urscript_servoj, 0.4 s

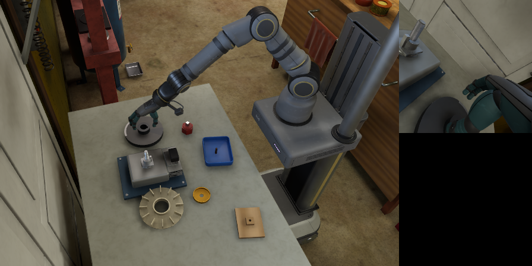R joints 33 36 25 97 -51 8 34, 606 -100 83, 12 -4 -99, 99 -8 12, 57, tips 13 5 105, 18 74 105, 3 74 105. Torso joints 578. Base. Camera 747 733 1011, -26 -60 -76, -94 34 4
servoj([0.5712, 0.6348, 0.4283, 1.7005, -0.8852, 0.1349, 0.5888])
rq_move(75)
set_thumb([0.013, 0.005, 0.105])
set_index([0.018, 0.074, 0.105])
set_middle([0.003, 0.074, 0.105])
set_torso([0.578])
set_base([0.000, 0.000, 0.0000])

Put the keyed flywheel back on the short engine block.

servoj([0.4296, 0.6859, 0.2592, 1.5921, -0.8511, 0.3018, 0.8511])
rq_move(74)
set_base([0.000, 0.000, 0.0001])
